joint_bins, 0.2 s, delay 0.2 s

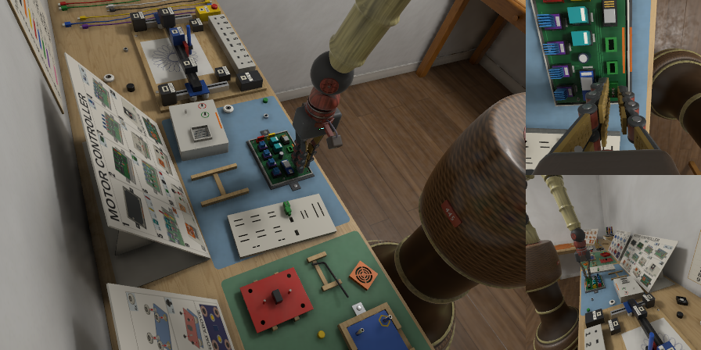R joints 29 33 30 101 1 14 53, 466 -239 41, 1 0 -100, -99 -12 -1, 11. Torso joints 378. Base. Camera 788 252 755, -24 -54 -81, -96 28 10

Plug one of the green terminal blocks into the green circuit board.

128 130 128 127 128 127 129 12 128 128 128 128
